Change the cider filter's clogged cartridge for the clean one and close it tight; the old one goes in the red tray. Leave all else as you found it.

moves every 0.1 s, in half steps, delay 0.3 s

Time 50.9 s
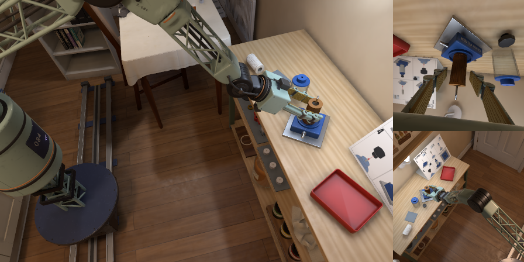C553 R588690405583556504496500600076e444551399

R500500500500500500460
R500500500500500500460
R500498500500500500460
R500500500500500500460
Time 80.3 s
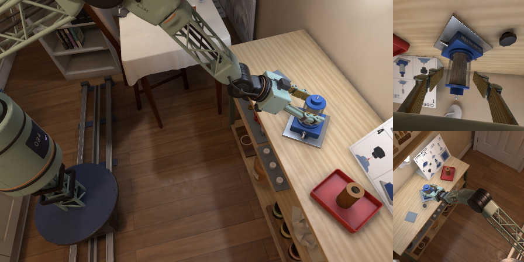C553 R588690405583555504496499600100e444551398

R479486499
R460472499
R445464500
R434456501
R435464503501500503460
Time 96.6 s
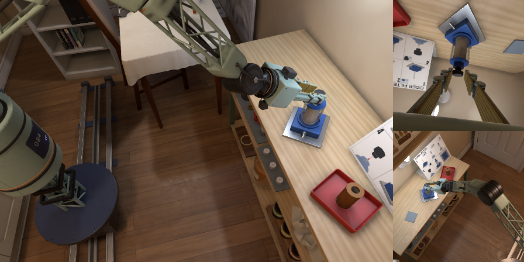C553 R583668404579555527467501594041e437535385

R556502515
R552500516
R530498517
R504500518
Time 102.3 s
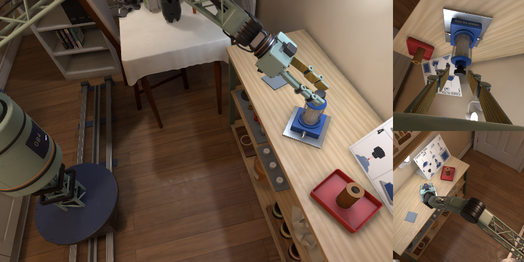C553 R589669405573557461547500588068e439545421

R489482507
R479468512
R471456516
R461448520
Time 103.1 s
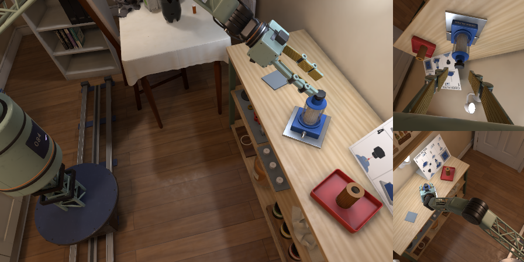C553 R579656411573556461547500588070e431531424

R454448524
R469464517
R479478512
hold
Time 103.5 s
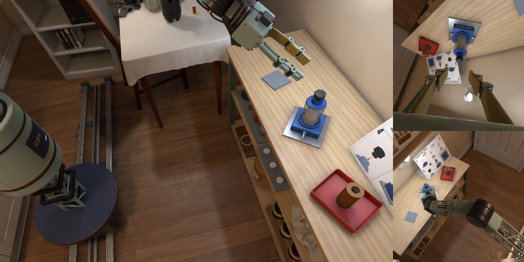C553 R569644417574556461547499588070e424519426

hold
hold
R500500500
hold
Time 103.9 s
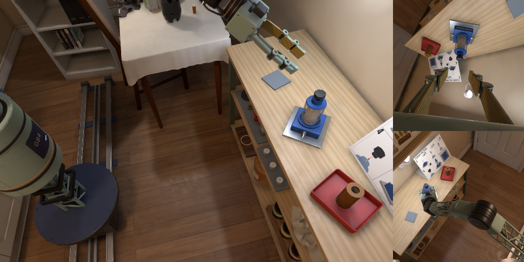C553 R565640419573556461547500588070e419513428

hold
hold
hold
hold
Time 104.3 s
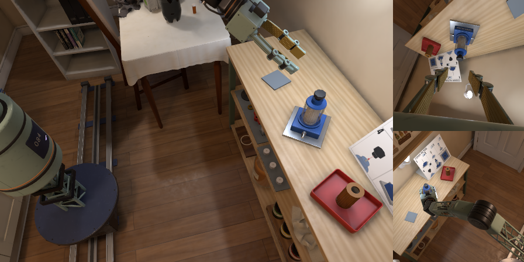C553 R565640419573556461548500588070e420513428

hold
hold
hold
hold
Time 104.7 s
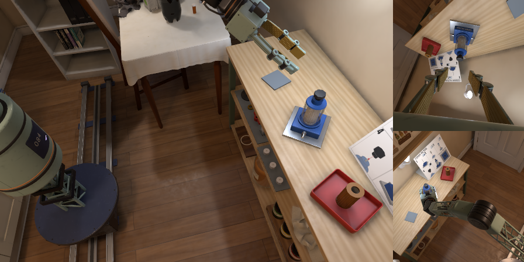C553 R565640419573556461548500588070e420513428

hold
hold
hold
hold
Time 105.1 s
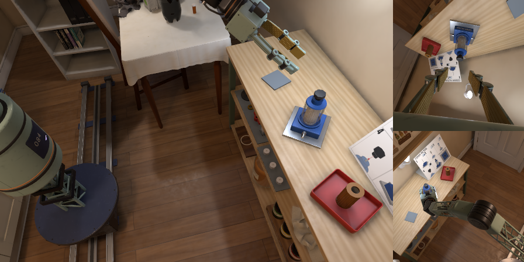C553 R565640419573556461548500588070e420513428

done
